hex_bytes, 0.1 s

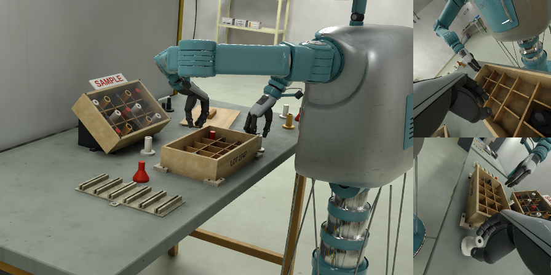R 224 571 1866, 7 100 5, -84 9 -53, 28, tips 15 25 124, 24 68 125, 7 68 125. L 4 495 1698, 0 100 0, -74 0 -67, 15, tips 15 -31 125, 23 -62 125, 7 -62 125. Base. Camera 628, 2 30 95, 100 -8 0

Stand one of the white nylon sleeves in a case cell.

800800800800800800B777FF8158008007F38008007EF800800800800800800800D5D800800800800800800800800800800800800
